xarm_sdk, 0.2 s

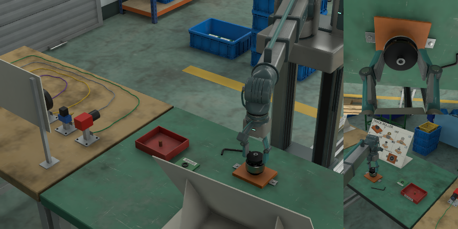R 811 295 79, 0 0 -100, 14 -99 0, 53. Base. Camera 1977 998 1077, -63 -56 -53, -64 76 -4
arm.set_servo_cartesian([810.5, 295.0, 78.7, -179.9, 0.2, 8.0])
arm.set_gripper_position(468)
base.move(0.0, 0.0, 0.0)

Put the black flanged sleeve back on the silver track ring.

arm.set_servo_cartesian([809.8, 294.3, 73.7, -179.9, 0.2, 8.0])
arm.set_gripper_position(377)
base.move(-0.1, 0.0, 0.0)
